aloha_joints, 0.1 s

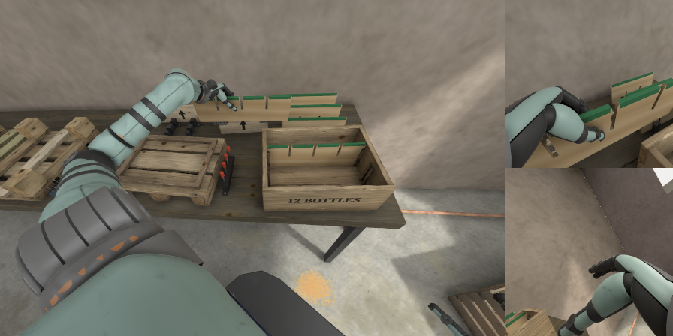R joints -33 12 -10 138 25 -5 57, 343 -190 949, 71 70 -12, 70 -66 27, 81, tips 13 -10 103, 18 89 104, 3 90 105. L joints 2 69 18 102 83 -61 69, 500 495 1005, 40 -45 -80, -81 -58 -8, 1, tips 12 -25 107, 17 -38 99, 4 -39 98. Torso joints 249. Base. Head 40 46. Camera 113 54 1370, 44 45 -78, 64 -76 -8
[0.027, 1.205, 0.318, 1.778, 1.454, -1.060, 1.210, 0.01, 0.012, -0.025, 0.107, 0.017, -0.038, 0.099, 0.004, -0.039, 0.098, -0.569, 0.210, -0.181, 2.414, 0.442, -0.088, 0.997, 1.00, 0.013, -0.010, 0.103, 0.018, 0.089, 0.104, 0.003, 0.090, 0.105, 0.249, 0.000, 0.000, 0.000, 0.700, 0.799]

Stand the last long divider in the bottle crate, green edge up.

[0.067, 1.220, 0.245, 1.917, 1.360, -1.123, 1.444, 0.00, 0.014, -0.041, 0.103, 0.016, -0.026, 0.090, 0.004, -0.033, 0.093, -0.570, 0.210, -0.180, 2.417, 0.443, -0.091, 0.998, 1.00, 0.013, -0.010, 0.103, 0.018, 0.089, 0.104, 0.003, 0.090, 0.105, 0.248, 0.000, 0.000, 0.000, 0.700, 0.799]
